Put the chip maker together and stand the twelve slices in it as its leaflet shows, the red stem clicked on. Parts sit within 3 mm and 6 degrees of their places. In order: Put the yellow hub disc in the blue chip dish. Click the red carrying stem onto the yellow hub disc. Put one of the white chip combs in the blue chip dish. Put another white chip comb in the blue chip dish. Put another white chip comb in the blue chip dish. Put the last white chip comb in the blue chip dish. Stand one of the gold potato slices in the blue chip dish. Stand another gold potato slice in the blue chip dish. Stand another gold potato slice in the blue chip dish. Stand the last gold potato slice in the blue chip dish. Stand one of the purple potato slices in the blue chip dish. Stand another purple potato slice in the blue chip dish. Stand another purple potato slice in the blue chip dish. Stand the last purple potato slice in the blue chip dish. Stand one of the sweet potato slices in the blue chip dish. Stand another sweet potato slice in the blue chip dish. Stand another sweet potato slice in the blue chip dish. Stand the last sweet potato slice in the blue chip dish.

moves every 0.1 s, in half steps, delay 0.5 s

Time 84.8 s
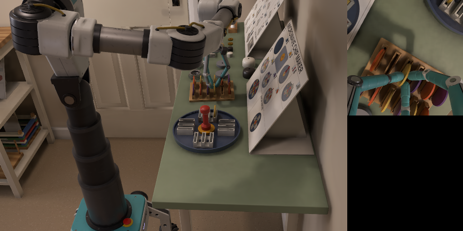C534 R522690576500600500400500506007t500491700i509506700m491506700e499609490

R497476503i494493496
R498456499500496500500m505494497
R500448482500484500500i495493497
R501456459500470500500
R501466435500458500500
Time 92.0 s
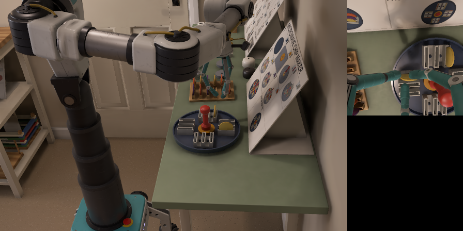C534 R525677540500600495432496427016t500485700i512507700m488507699e495599458

R495506617494550495500
R495506617495552493500
R493506615495552493500
R493508610495550493500
R492512601495548493500
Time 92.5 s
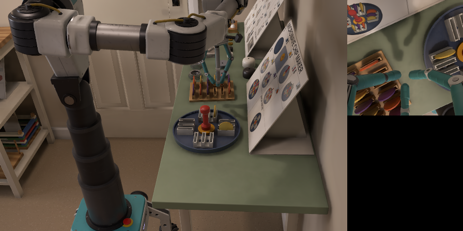C534 R524678562499600492411495455016t500485700i512507700m488507699e500600480

R493520579495542493500
R496524554497534495500
R498518530
R500510513500510497500
hold
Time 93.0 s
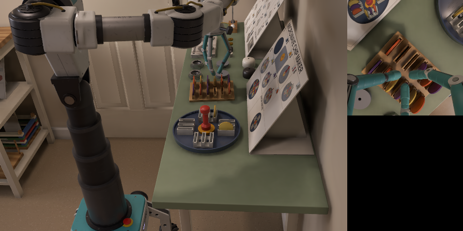C534 R523680584498599488401497488016t500485700i512507700m488507699e499601505

hold
hold
hold
hold
hold
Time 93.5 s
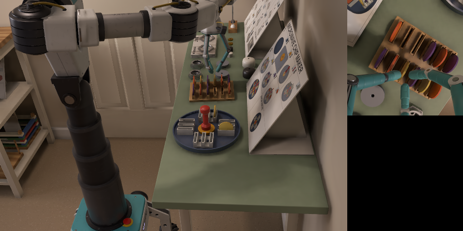C534 R523683593499599486400499507016t500485700i512507700m488507699e496603518

R496498499
hold
hold
R498498499
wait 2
R498514499
R498530499
R498538499
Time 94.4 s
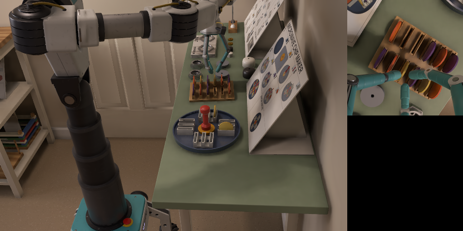C534 R523684592499599486400500507016t500485700i512507700m488507699e496603518

R497534500
R497520500
R497510500
hold
Rt500503500i497498500m502499500
Rt500506500i495497500m504498500
hold
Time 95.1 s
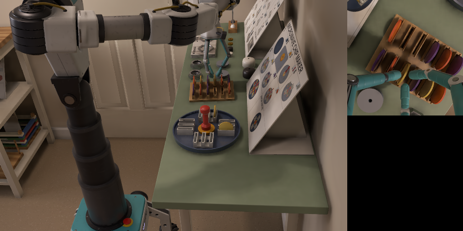C534 R523689592499599486400500507016t500485700i512507700m488507699e496606518

Rt500506500i495497500m504498500
Rt500501500i499499500m504498500
Rt500500499m504497500
Rm505497500
Rt500502499i498498499m501499499
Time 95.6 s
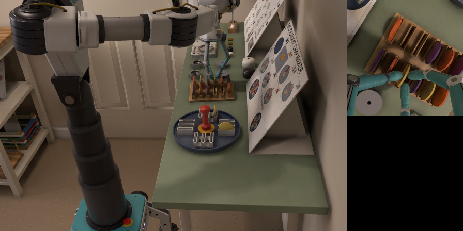C534 R523690592499599486400500507010t500489700i509505700m489506699e495606518

Rt500507498i493496497m504497497
Rt500509498i492495497m505496497
R499494502m506495498
R499476502t500506498
R497454500501496498500
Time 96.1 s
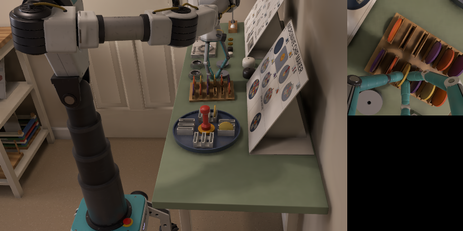C534 R523690592499599486400500507005t500489700i508505700m494504700e495606518

R495434496501484498500i495494497
R492426488503470500500
R484436470502460501500
R475450449503454503500
R465468430503450503500
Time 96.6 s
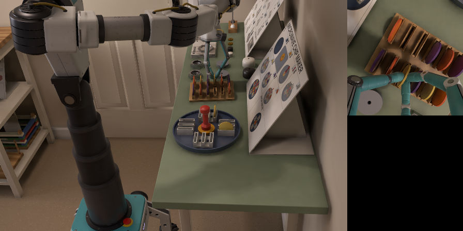C534 R523689592499599486400500507002t500491700i505504699m495504699e495606518

R460480418503448503500i495495498m504494497
R456488410502448501500
R455494406502448501500
R453496404502450501500i493496497m506496497
R453496404500450500500
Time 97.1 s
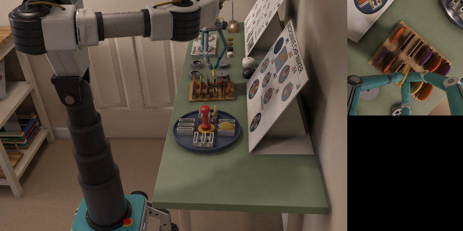C534 R521678589502599488401500488002t500491700i506504699m495504699e498600511

R453496404499450502500
R452496406499448502500
R453496404499448502500
R453498404498448499500
R455498406498448499500
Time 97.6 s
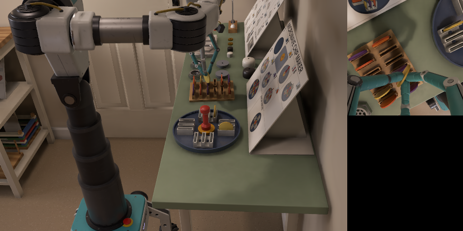C534 R514675571505599491411501454002t500491700i505504699m495504699e501598489

R453498407498448499500
R454498410497448500500
R455502414497450500500
R460514424497450497500
R467524434497452497500
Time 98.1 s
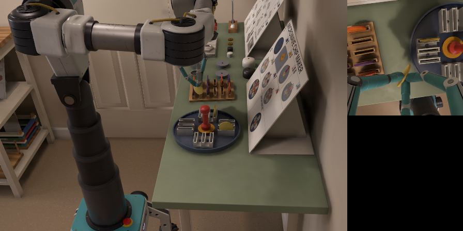C534 R506675552508599494432501426001t500491700i505504699m495504699e498596468

R475532455497458497500
R484534473497466500500
R491526489497478500500
hold
hold
